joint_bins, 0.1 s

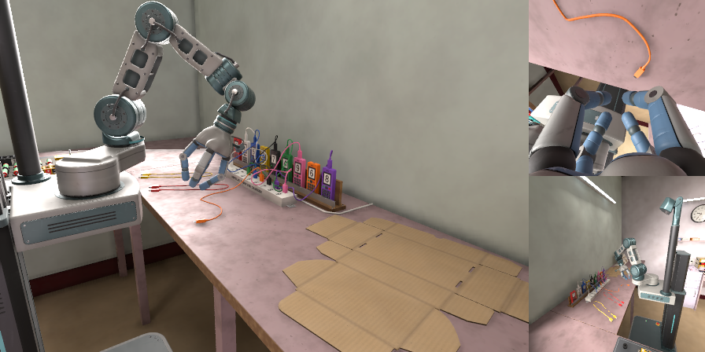R joints -45 77 20 118 26 70 69, 316 -55 118, -49 13 -86, -51 -85 16, 32, tips 0 -25 158, 25 0 158, 0 25 158, -25 0 158. Torso joints 579. Base. Camera -42 -921 416, 54 79 -30, 83 -56 1

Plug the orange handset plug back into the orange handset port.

128 132 130 127 126 125 142 50 128 128 128 128 128 128 128 128 128 128 128 128 128 128 128 128
